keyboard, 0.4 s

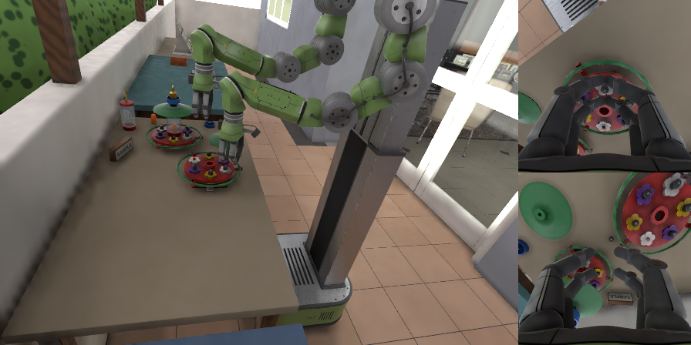R -157 416 1010, 0 100 0, -6 0 -100, 27, tips 18 -21 147, 18 21 147, -18 22 146, -18 -22 147. L -31 501 840, 2 100 6, -33 7 -94, 0, tips 18 6 146, 18 -7 146, -18 -6 145, -18 7 146. Base. Camera 611, 7 54 84, 99 -13 0

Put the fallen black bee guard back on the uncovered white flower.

R> a9 f49 s2 e16
